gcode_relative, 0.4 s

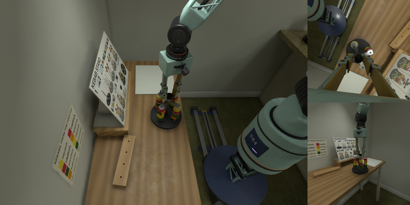R 547 -285 199, 0 0 -100, 99 11 0, 43. Base. Camera 821 286 874, -20 -61 -77, -96 26 5

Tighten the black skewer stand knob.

G91 G1 X0.0 Y0.0 Z0.0 A0.0 B0.0 C0.2 S22.8
